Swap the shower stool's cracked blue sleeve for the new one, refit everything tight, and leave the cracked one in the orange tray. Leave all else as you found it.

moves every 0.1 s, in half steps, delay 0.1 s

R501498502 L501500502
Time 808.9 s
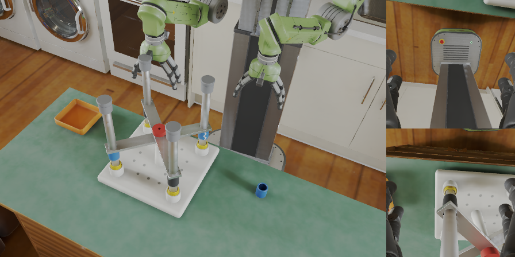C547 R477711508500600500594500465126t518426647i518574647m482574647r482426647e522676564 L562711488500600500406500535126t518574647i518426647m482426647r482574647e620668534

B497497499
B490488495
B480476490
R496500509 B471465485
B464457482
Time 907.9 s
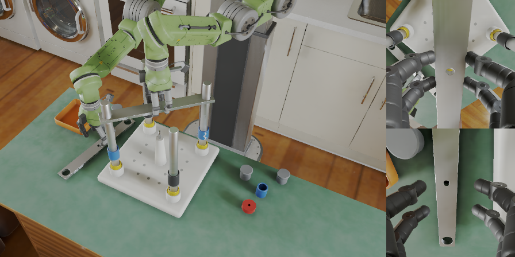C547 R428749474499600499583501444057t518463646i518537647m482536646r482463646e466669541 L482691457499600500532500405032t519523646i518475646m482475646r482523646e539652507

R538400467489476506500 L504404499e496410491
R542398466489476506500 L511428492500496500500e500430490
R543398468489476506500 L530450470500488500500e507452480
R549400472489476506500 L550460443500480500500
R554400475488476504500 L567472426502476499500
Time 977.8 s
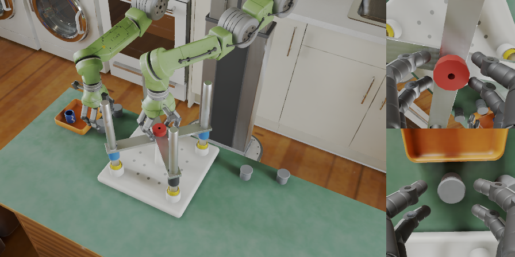C547 R426751497500600500544500590055t518465646i518536646m482536646r482464647e470670558 L483721457500600500423500436048t518532647i518468646m482468646r482532646e541661509

L503498500500388500500
L503498500500388500500
L504498502500390500500
L504498502500388500500
L501498502500388500500
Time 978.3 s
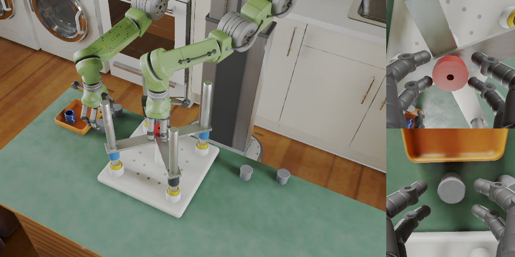C547 R426751497500600500544500590055t518465646i518536646m482536646r482464647e470670558 L483721457500600500501500400048t518532647i518468646m482468646r482532646e540663508

L501498502500388500500
L501498502500390500500
L504500502500390500500
L504500502500388500500
L503498500500388500500
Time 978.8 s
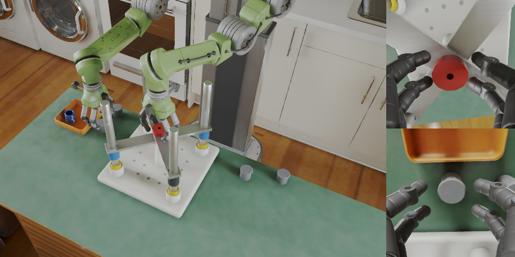C547 R426751497500600500544500590055t518465646i518536646m482536646r482464647e470670558 L483721457500600501584500446048t518532647i518468646m482468646r482532646e540666508

L503498500500388500500
L503498500500390500500
L503498500500390500500
L501498502500388500500
L502498503500388500500
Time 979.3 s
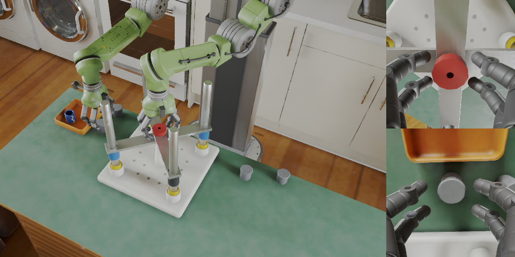C547 R426751497500600500544500590055t518465646i518536646m482536646r482464647e470670558 L483721457500600501592500540048t518532647i518468646m482468646r482532646e540669508

L502498503500388500500
L503498500498396501500
L503498500498432501500
L504498502500474500500
hold
